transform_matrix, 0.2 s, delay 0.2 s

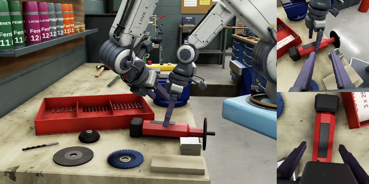R 687 191 71, 17 19 -97, 76 -65 0, 80. L 577 302 201, 36 -73 -58, -88 -47 5, 36. Camera -110 771 444, 83 -48 -27, -50 -86 0
right matrix: 0.626 0.762 0.165 0.687 0.737 -0.648 0.194 0.191 0.255 0.000 -0.967 0.071; gripper: 0.080
left matrix: 0.315 -0.879 0.358 0.577 -0.495 -0.474 -0.728 0.302 0.810 0.052 -0.584 0.201; gripper: 0.036

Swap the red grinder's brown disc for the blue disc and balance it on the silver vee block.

right matrix: 0.626 0.762 0.167 0.696 0.736 -0.648 0.196 0.201 0.257 0.000 -0.966 0.025
